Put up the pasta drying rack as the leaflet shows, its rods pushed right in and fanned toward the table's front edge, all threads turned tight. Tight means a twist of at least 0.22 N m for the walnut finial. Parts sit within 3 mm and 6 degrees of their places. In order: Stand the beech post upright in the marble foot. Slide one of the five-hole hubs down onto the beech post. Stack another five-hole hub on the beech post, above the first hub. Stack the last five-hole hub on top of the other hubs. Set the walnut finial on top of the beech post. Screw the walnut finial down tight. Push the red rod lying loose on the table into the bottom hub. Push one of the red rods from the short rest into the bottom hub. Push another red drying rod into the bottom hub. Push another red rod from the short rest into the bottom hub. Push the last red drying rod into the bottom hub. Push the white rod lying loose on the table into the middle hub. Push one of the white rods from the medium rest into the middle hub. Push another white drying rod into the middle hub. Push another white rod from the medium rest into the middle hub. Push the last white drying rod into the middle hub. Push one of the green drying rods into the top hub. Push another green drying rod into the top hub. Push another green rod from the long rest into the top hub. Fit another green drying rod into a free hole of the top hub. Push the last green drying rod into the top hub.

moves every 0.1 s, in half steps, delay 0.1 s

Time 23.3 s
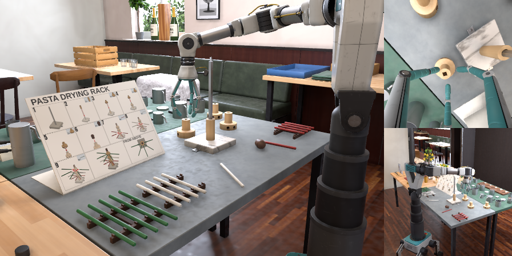C518 R493599608499600497471497404051t500468700i528516700m472516699e579503624

hold
R501498498502500501500
hold
hold
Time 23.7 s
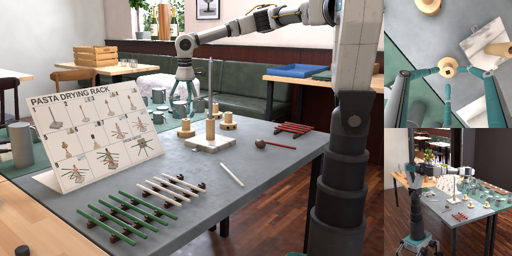C518 R492600609500600499471499404051t500468700i528516700m472516699e577503623

hold
hold
R501508498
R501522498
R501540496
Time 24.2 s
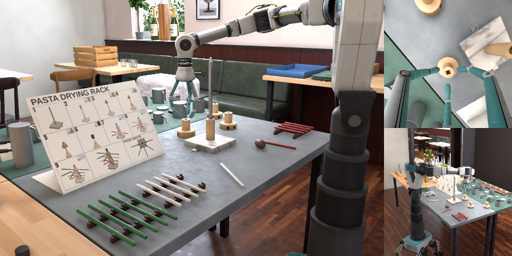C518 R492600609500600500471500404051t500468700i528516700m472516699e577503623

R501550498t500503500i497498500m502499501
R502546499t500505500i495497500m504498501
R502534499t500505500m504498500
R503518497t500505500i495497500m505497500
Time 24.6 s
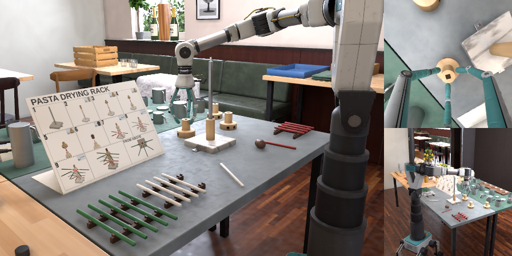C518 R492609609500600500471500404043t500473700i524514700m475514700e576507622

R501506496t500505500i495497500m505497500
Rt500505500i495497500m505497500
Rt500505500i495497500m505497500
R501498498t500500499i499500500m505497500
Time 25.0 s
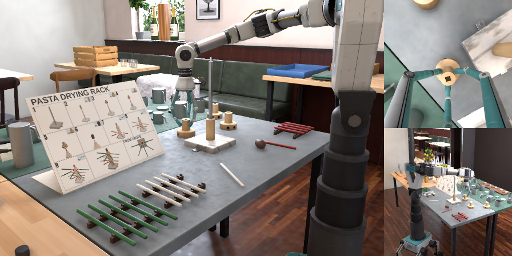C518 R492610609500600500471500404033t500477700i520512700m480511700e575507622

Rt500505498i494496497m505497498
Rt500511497i486492495m513493495
Rt500514496i483490494m514492494
Rm514492495
R501494496t500512497
R501484496i484489494
R501468496502498501500
R503442497502490501500
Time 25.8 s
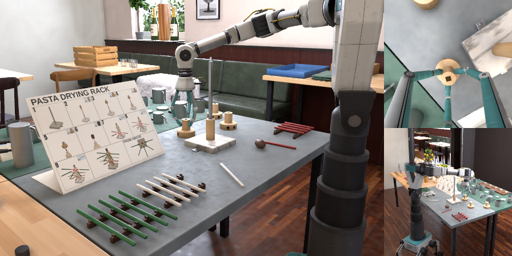C518 R492609609500600500471500404030t500479699i520512700m482510699e576507622

R506416493502478501500
R510396488500454500500i483488494m515492495
R516386481500428500500t500514496i481487493m517491494
R517378476501404498500t500516495i478486492m519490493
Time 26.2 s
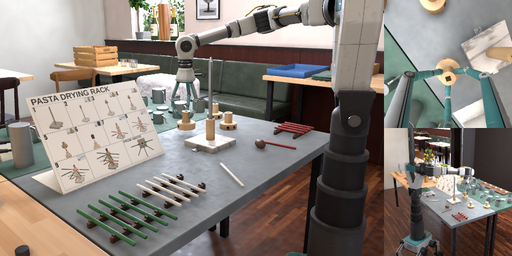C518 R492599608499600501481500402030t500478699i520512699m482510699e578502623

R520372472501390498500t500517495m520489492e520448510
R520368472501382498500i477485491
R523368471501380498500t500516495
R523368471501380498500i478485492
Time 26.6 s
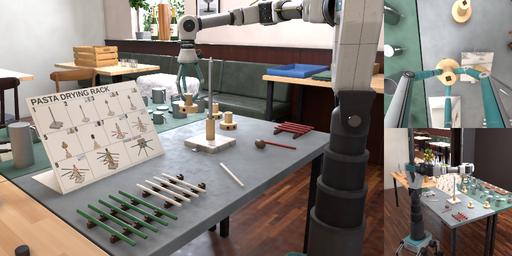C518 R495576604499600501545501411030t500479699i520512699m483510699e582492626

R523370471501378498500
R520368472501378498500
R521370470501378498500
R521368470500378500500e507458498
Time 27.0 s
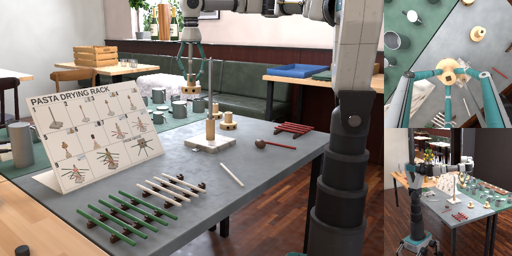C518 R499558601500600501588501452030t500479699i520511700m483510699e584487626

R523370471501378498500e504454495
R525370472501378498500e505456495
R527378470501380498500e502458492
R538392467501380498500
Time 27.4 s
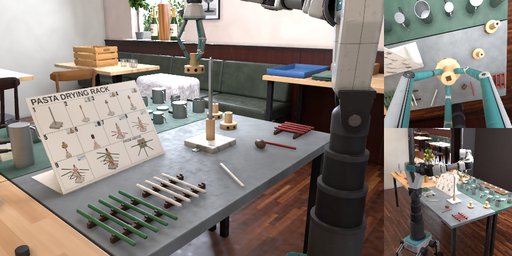C518 R502535596500600501596500527030t500479699i520511700m483510699e585478625

R551410464501380498500
R568434463501380498500
R583458463500382500500
R589482463499392498500
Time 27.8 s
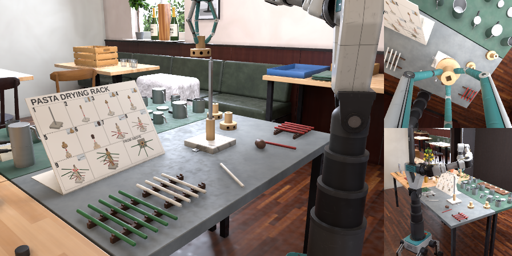C518 R509522591499600501565500576030t500479699i520511700m483510699e587475625

R586496466499406498500
R572502472499426498500
R554504478501446498500e540510513
R535502485500466500500
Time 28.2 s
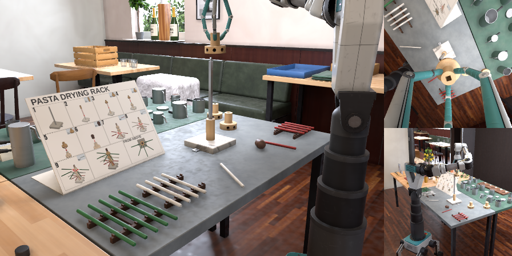C518 R524520586500600500510500599030t500479699i520511700m483510699e596478628

R522498489500480500500
R510498493
hold
hold
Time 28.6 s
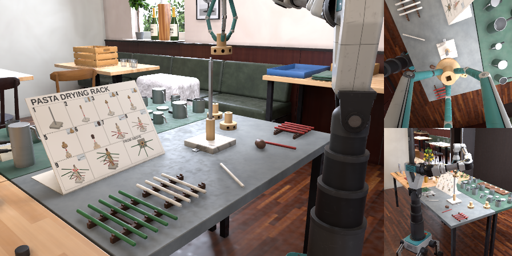C518 R527521585499600500498500600030t500479699i520511700m483510699e598478629

hold
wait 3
R489496487
R477498479t501516495i477485491m518489493
R461498468499502502500
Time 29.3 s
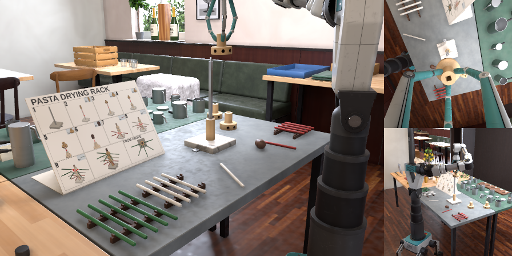C518 R526521583500600500498500600030t500479699i520511700m483510699e596477628

R454500464501504502500
R458500465501504504500
R466500472501504504500
R479502480
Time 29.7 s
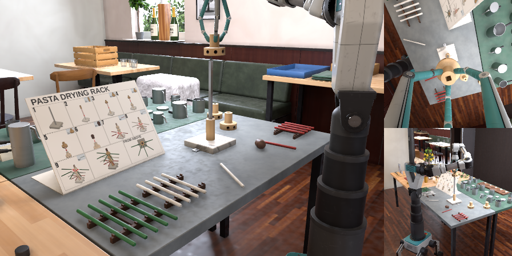C518 R519521579499600500500500600030t500479699i520511700m483510699e590476626

R489506489
R496510493
R499516496
R501518496
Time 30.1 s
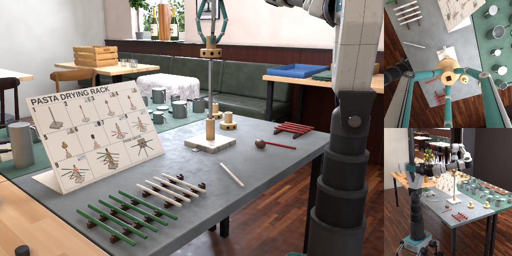C518 R517523577498600500501500600030t500479699i520511700m483510699e588476626

R503522497
R503522497
R503522497
Rt501516496m517490494
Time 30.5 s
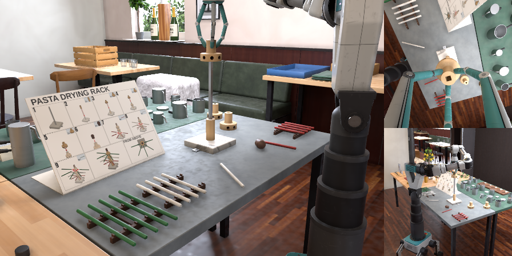C518 R517527577497600500501500600030t500479699i520511700m483510699e588478626

R501506498
hold
hold
R501498496
hold
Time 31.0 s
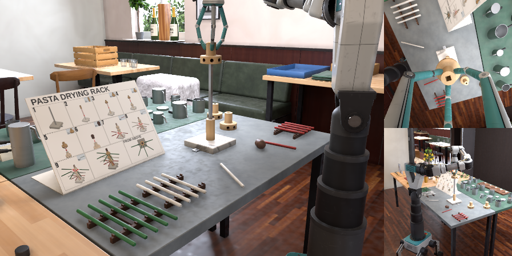C518 R517528577497600500501500600030t500479699i520511700m483510699e588479626

hold
R501506496t501514496i478487492m515491495
R501520496501500498500t501512497i481488493m512493496
R501546498499500496500t501510497i484489494m511494497e503514503
R501570498496500491500i485490494m510495497
R498590499491500481500t501509498i487490495m509496497
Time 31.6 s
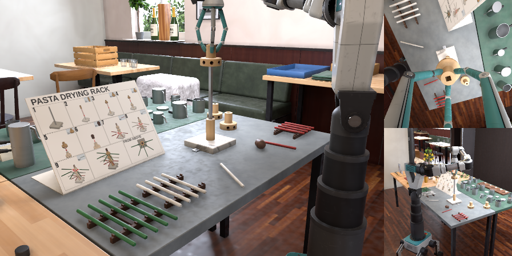C518 R517532577498600500501500600030t500479699i520512700m482511699e588480626

R496604501485500473500t501508498m508496497
R491612504479500463500i487491496m507495498
R491616504475500456500t501507498i488492496
R491616504475500456500m507496498
